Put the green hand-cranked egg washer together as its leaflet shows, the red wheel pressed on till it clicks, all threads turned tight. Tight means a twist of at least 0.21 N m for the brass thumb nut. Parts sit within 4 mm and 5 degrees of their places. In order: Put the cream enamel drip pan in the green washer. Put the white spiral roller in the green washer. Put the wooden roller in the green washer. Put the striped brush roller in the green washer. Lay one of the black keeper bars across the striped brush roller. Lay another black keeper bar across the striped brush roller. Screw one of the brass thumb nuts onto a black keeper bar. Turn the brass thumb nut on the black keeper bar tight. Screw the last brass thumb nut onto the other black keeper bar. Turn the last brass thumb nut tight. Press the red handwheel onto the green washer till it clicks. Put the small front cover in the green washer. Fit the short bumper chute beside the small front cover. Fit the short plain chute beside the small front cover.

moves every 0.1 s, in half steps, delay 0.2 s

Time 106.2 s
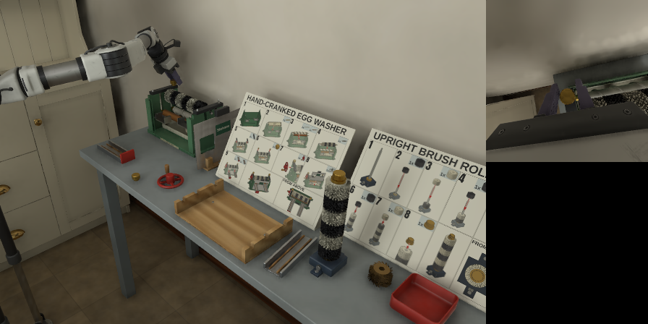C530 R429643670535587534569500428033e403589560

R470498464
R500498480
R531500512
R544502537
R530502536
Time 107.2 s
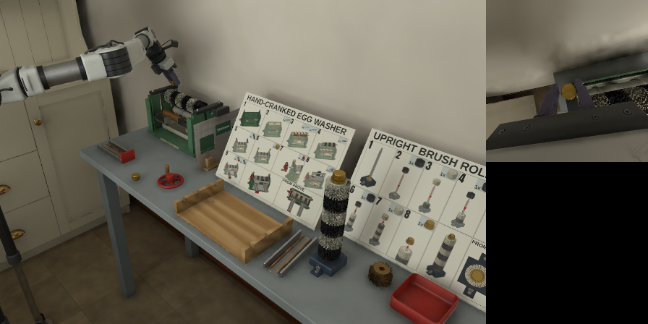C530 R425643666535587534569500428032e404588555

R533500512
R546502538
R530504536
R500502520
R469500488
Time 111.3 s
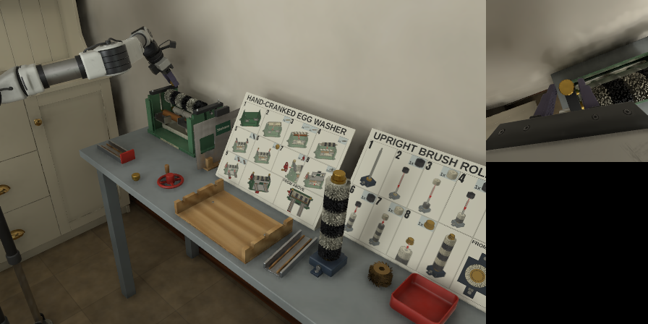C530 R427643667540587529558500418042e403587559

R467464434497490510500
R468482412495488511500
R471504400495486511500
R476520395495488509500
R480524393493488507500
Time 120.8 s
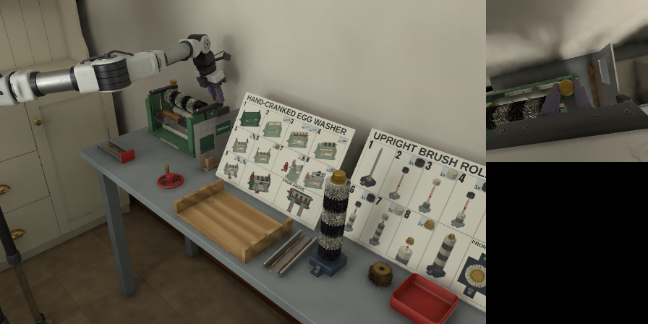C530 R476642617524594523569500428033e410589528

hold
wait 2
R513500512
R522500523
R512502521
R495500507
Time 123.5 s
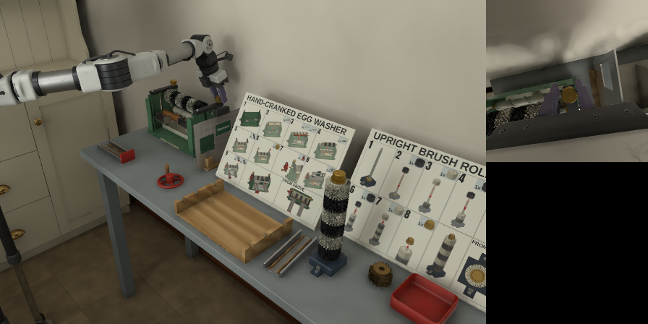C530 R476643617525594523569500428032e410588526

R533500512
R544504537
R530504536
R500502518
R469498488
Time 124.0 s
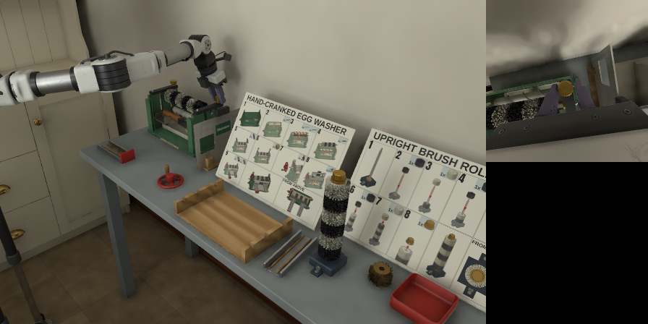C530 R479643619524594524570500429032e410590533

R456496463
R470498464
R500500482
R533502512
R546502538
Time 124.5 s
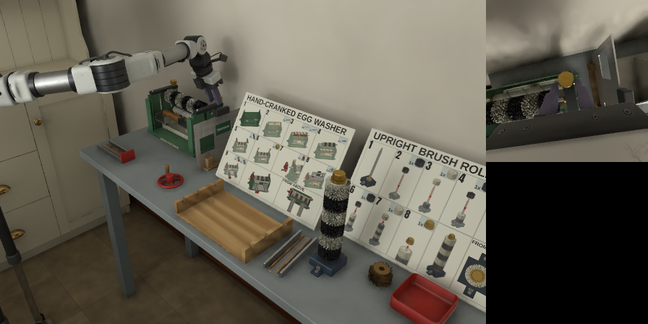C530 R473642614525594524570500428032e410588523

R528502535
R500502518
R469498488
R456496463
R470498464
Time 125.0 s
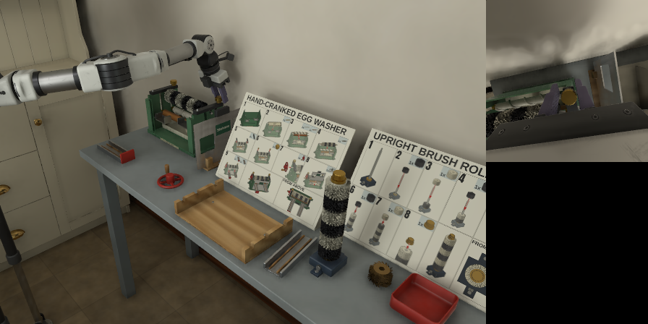C530 R478643619525594523570500428032e410589530

R500500482
R533502512
R546502538
R530502536
R500502518
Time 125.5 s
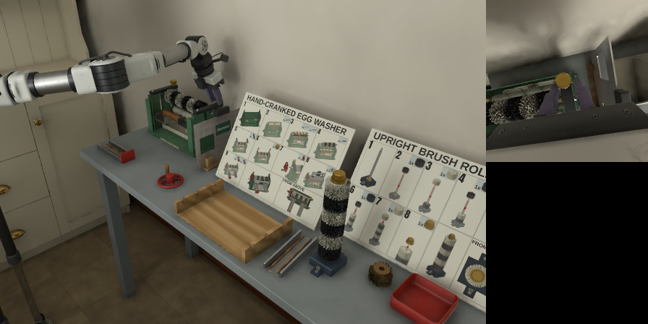C530 R477643617524594524570500429032e410589531

R469498488
R456496463
R470498464
R500498480
R531502512
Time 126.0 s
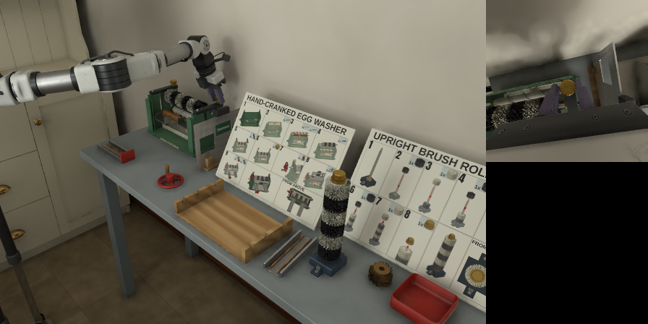C530 R473643615525594524570500428032e410588524

R546504536
R537502528
hold
hold
hold
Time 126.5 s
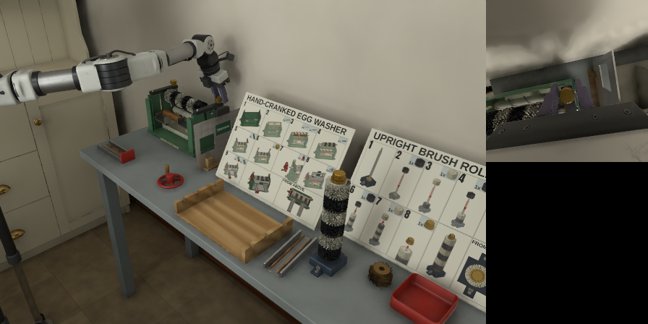C530 R480643619524594524570500428032e410590534

R496500504
R487500507
R467500488
R456500463
R470500464
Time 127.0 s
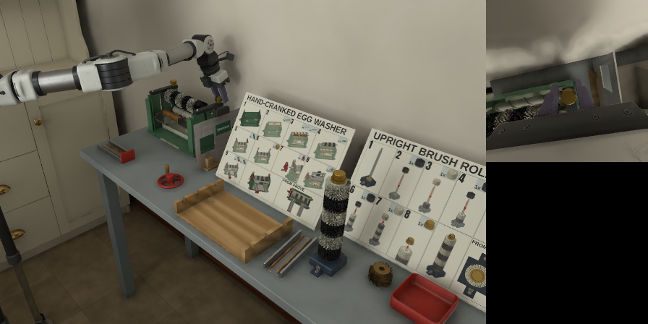C530 R477643618525594523569499428032e410589530

R500498482
R533500512
R546504538
R528504535
R500502518
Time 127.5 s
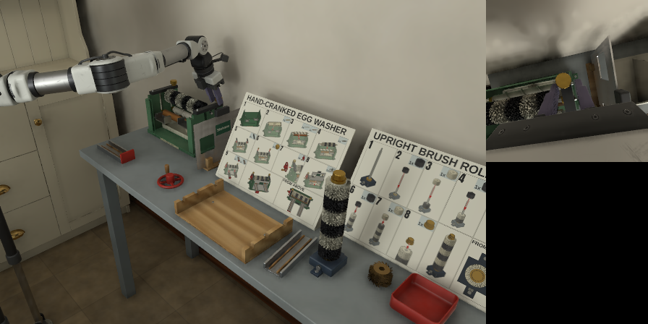C530 R477643617524594524570500429032e410589531

R469498488
R456496463
R470498464
R500498482
R533502512
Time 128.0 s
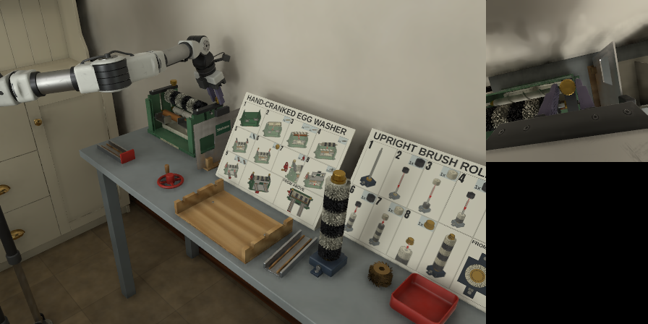C530 R473643615525594524570500428032e410588524

R546504538
R528502535
R500502518
R469498488
R456498463
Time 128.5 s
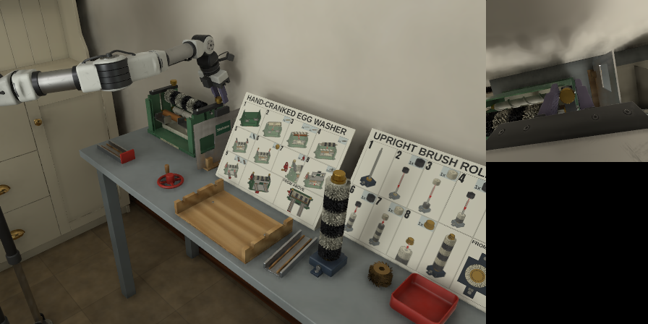C530 R479643620524594524570500428032e410590534

R470498464
R500500480
R531500512
R544502537
R530502536
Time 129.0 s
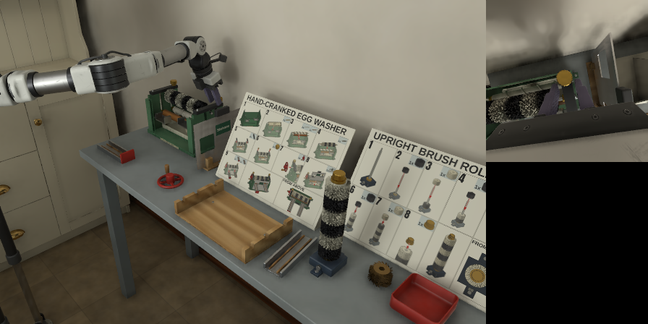C530 R474643614525594524570500428032e410589526

R500502518
R469500488
R456498463
R470498464
R500498482
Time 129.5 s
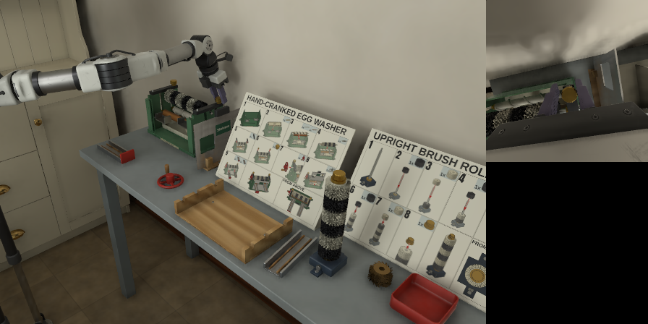C530 R476643617525594523569499428032e410588526

R533500512
R546502538
R530502536
R500502518
R469500488
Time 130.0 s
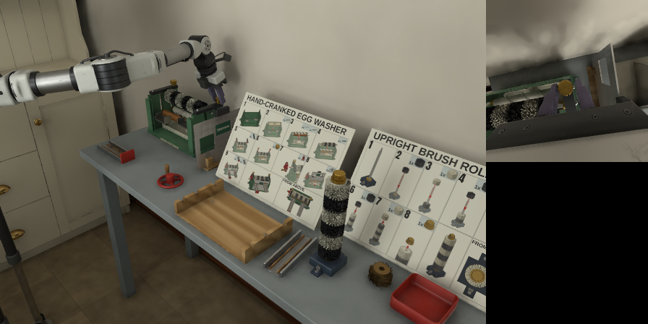C530 R479643619525594524570500428032e410590533

R454498462
R468498464
R498500480
R531500512
R546502538
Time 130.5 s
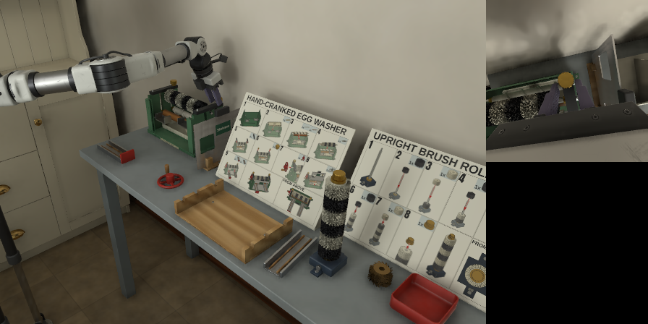C530 R473643614525594524570499428032e410588523

R530502536
R500502520
R471500489
R456498463
R468498464
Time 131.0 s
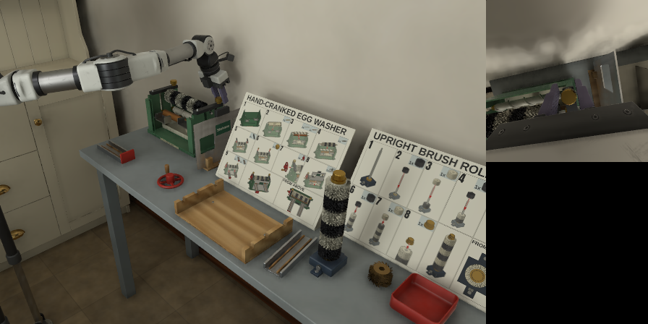C530 R478643620525594523570500428032e410589531

R498498480
R531500512
R544502535
R522502521
R491502495
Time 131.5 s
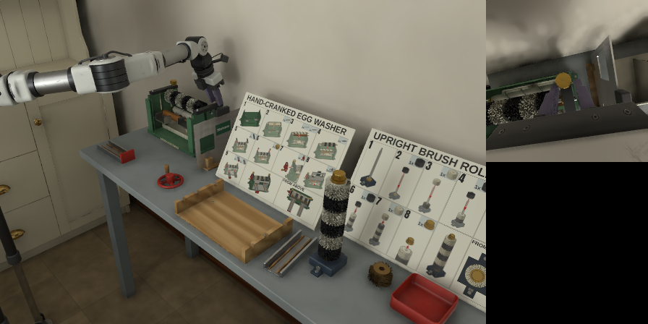C530 R476643616524594524570500429032e410589531

R481498488
hold
R498502502
hold
hold
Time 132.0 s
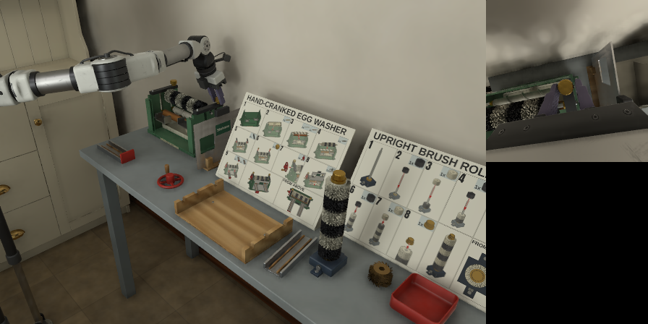C530 R476643617525594524570500428032e410589528

hold
R500500500500500500480
hold
R500500500
hold
hold
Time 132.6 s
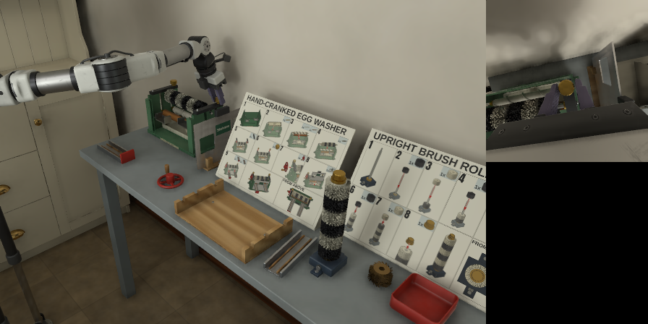C530 R476643617525594524570500428032e410589528

hold
R500500500500504500500
R500500500500514500500
R500500500500522500500
R500500500500524500500
R500500500500520500500
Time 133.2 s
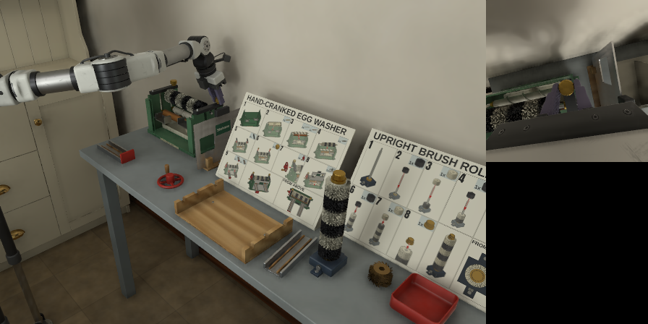C530 R476643617526594522566500425027e410588529

hold
hold
R502500500500502500515
hold
hold
hold
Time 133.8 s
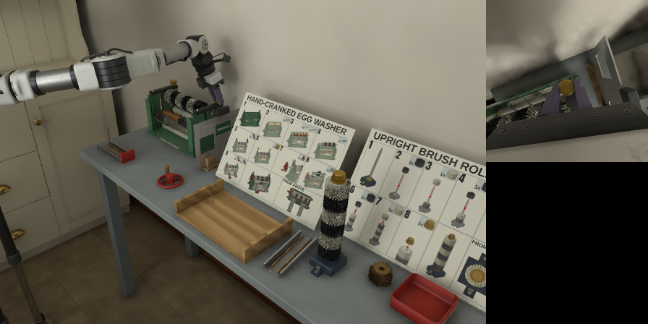C530 R476643617528594520558500419027e410587529

R500500500
hold
hold
hold
R495484495
R489464491
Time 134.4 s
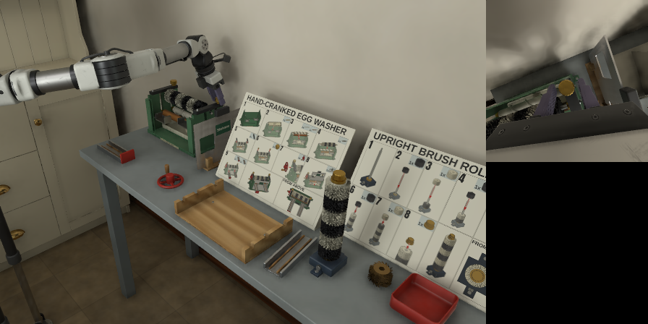C530 R476643617528594519557500418042e410587530

R482436482502496498500
R475420469502490496500
R466428446501486494500
R456450424499484494500
R452474410495484493500
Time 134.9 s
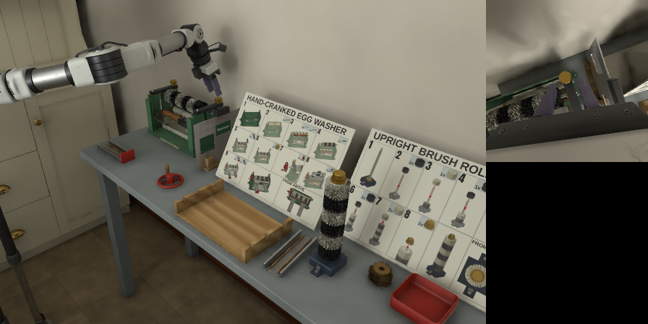C530 R472629611529593522561499421042e408578517

R453492404491484493500
R453510400487484492500
R453522400485484494500
R453530402484484498500
R453536404488484501500
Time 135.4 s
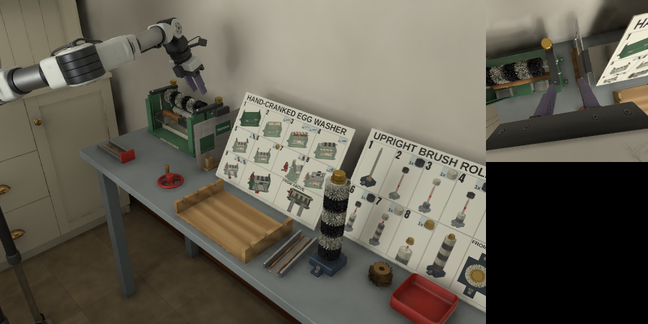C530 R459626586533592519572488431042e400572490

R454544408494484501500
R456550410498484502500
R457556417504484502500
R459560421512482503500e436566406
R462566427520480504500e426582407
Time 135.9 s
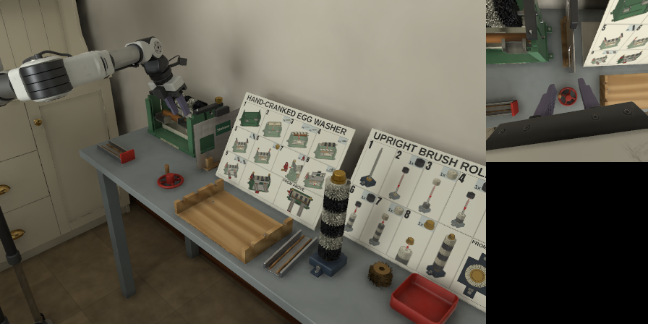C530 R447637561531593518581484444042e386577466

R463570433526480503500e415590414
R466576444530482503500e414602426
R471580454530484501500
R479586469524486501500
R488582482514492500500
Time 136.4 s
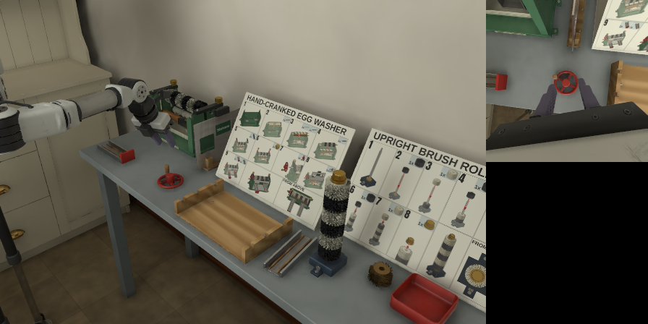C530 R437656543524587543590497457042e365603445

R496562496506496501500
R500538502
R502518502
hold
R500500500
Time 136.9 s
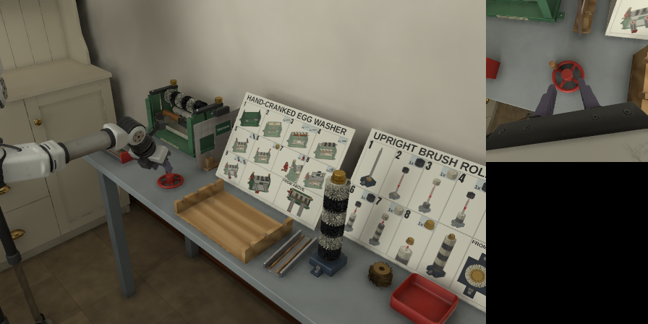C530 R435672540521582553592501462042e360614444

hold
hold
R501510506
R505520513
R507534523500502498500
R511544529
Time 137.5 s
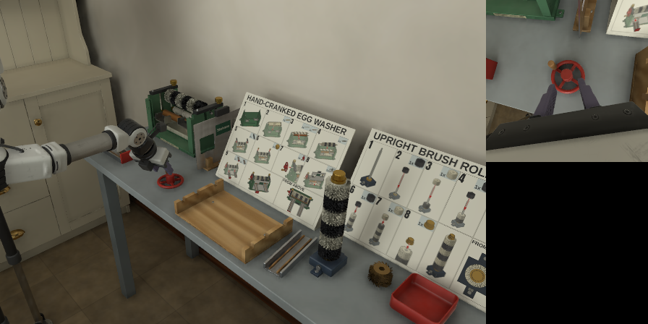C530 R435674542521582552592501462042e361615445

R511544527
R510536521
R506522515
R503512508
hold
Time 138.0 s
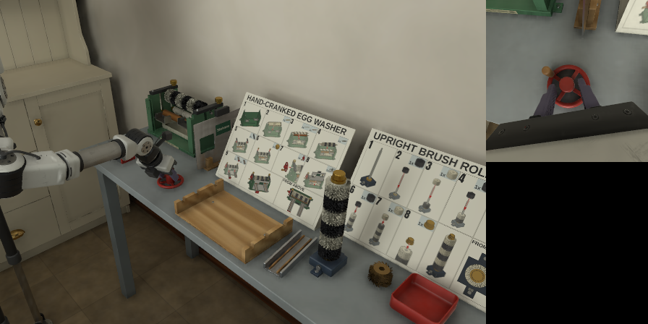C530 R438684548522582552592500461042e366621449

hold
R500500500
hold
R500500500500500500471
hold
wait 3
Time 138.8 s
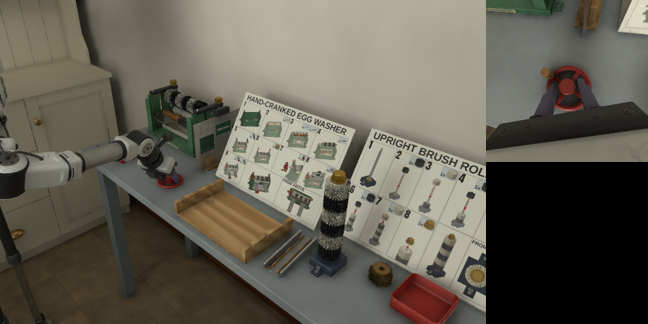C530 R438685548522582552592500461028e367621450

hold
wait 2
R500482500
R496464500498500498500
R480444496489498493500
R460432493478496485500
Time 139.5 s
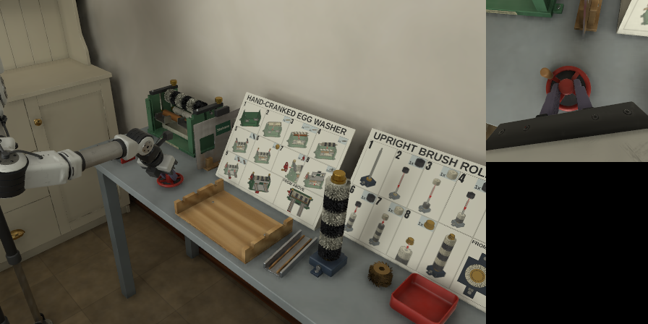C530 R438681548523582552592499461027e367619449

R444432514468494480500e516430500
R437440539464494482500
R441448560463494486500
R443452572469492490500
R444456580476490495500
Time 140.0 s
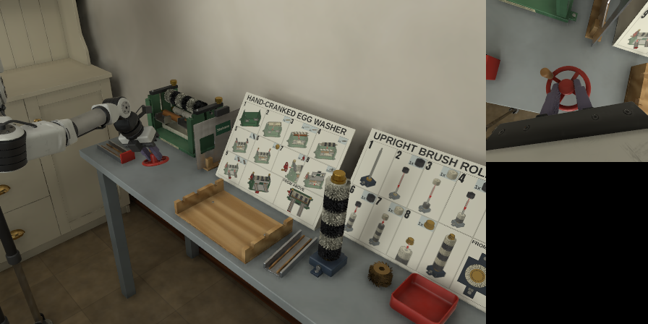C530 R424665555534590528592475469027e375601452

R446460584482488498500
R450462587488486501500
R451464589491486505500
R453466593495488505500
R453468595497486506500
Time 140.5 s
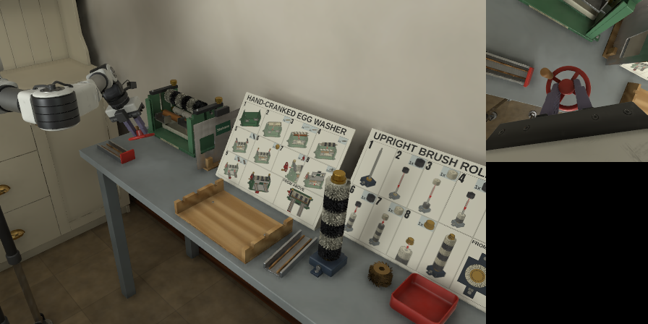C530 R409654577533593518594470484027e397590477

R456470598502486504500
R458472598502486502500
R460472598502486500500
R464472601500486498500
R466476601498488496500
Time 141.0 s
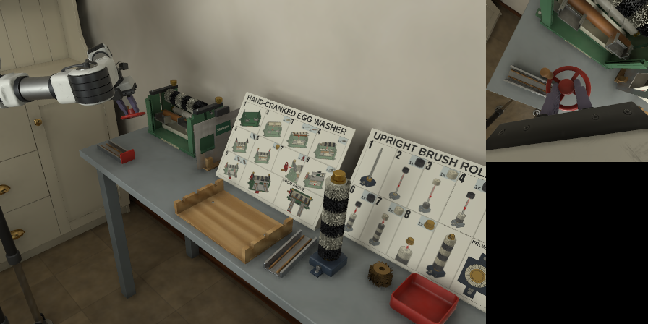C530 R398646604527594521596473496027e407585505

R468478601497488492500
R472480599492488485500
R478482600486490478500
R482484601481492472500
R486486601476494467500
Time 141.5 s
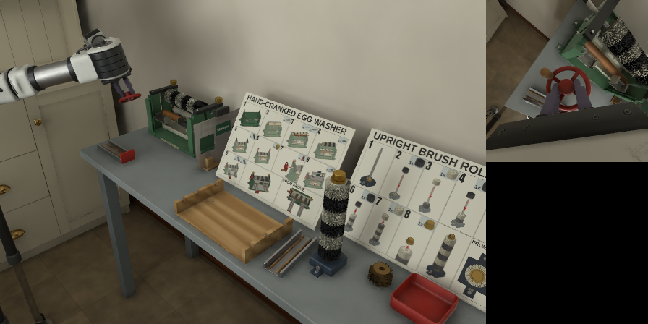C530 R390640631535592517592463509027e407578539

R494490600466496460500
R503494597459498453500
R512500590454500448500
R521506581452502446500
R534518568451502450500
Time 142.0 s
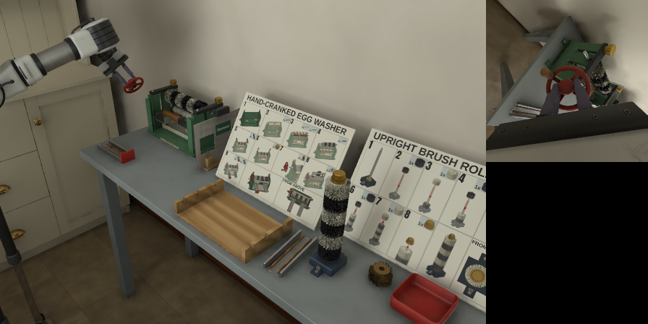C530 R389638658567573490572437529027e385575582

R546530558455502456500
R558542537469502468500
R564550518484500482500
R558546503
R541534497
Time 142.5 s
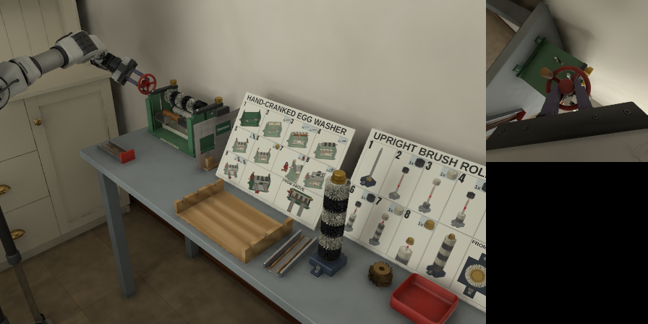C530 R401647671586541469551430549027e361593604

R525520495
hold
hold
hold
hold
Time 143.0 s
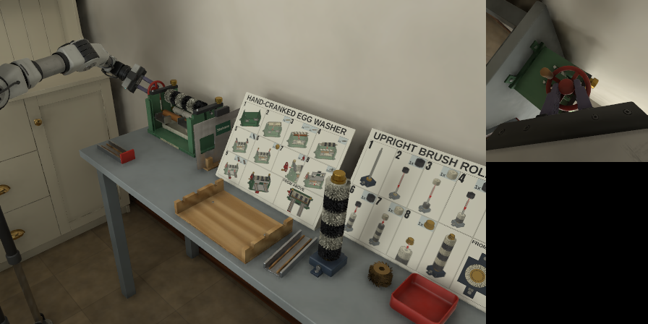C530 R407652671586540469551430550027e362597604

R502498498
R505498495498502498500
R507496493
R507496493500500498500
R507496493
R507496493500500498500
R507498493
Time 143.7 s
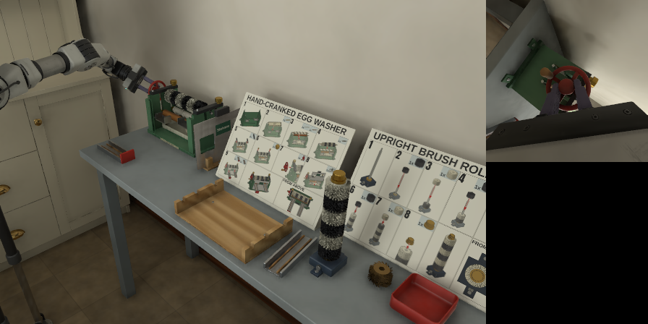C530 R408651669587539469550429550027e364596603

R507498493
R507498493
R509498493
R509500491
R507500491
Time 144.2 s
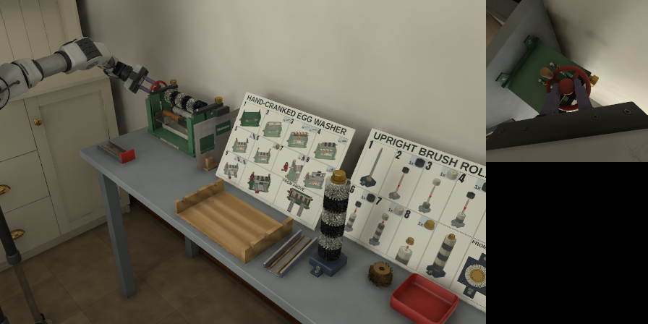C530 R410651667587539469549429550027e366594602

R507498493
R507498493
R507500493
R507500493
R507500493
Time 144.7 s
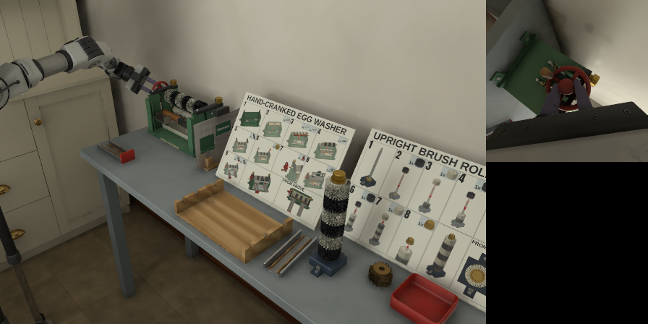C530 R412651665587539469549429550027e369593600

R507500491
R507500491
R507500493
hold
hold
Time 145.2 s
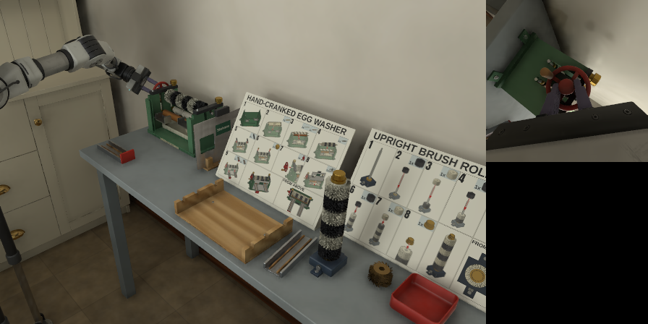C530 R413651664587539470550429550027e370592599

R502500498
R498500504
R495500507
R493500507
R493500505
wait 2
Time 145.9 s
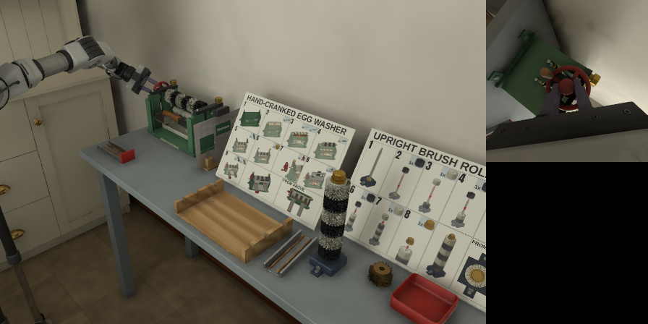C530 R412651665587539469550429550027e369593600

R500500500500500500500
hold
hold
hold
R500500500
hold
hold
hold
R500500500500500500515
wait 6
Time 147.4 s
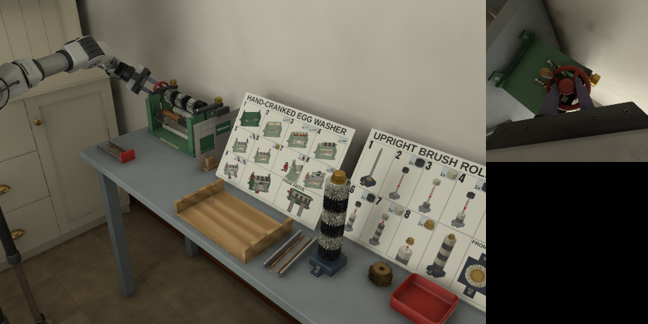C530 R412651665587539469550429550042e369593600

hold
R481494508
R462484516502500500500
R445466522508500503500
R439450519515500510500
R459448503531500526500
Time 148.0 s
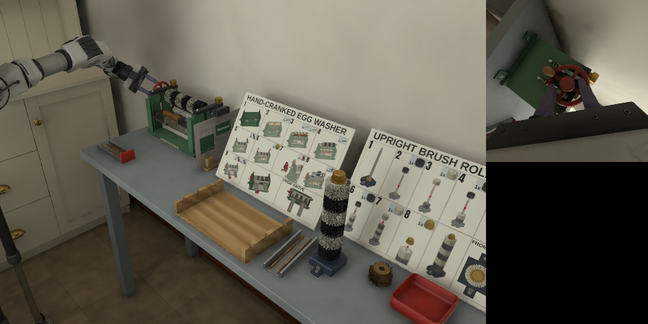C530 R407648667587539469550428549042e366591602

R489454487548502540500
R511464473555504547500
R520472464555504551500
R531476455555506551500
R540474446553510550500
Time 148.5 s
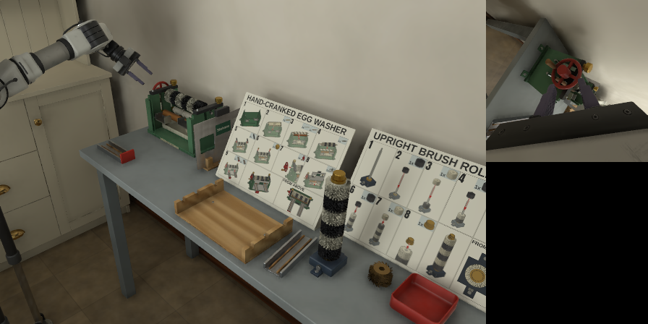C530 R401637665569571489572434522042e385575582

R552476436547514546500
R560480430542518541500
R567484425533520532500
R571486424522522523500
R573488422515522514500
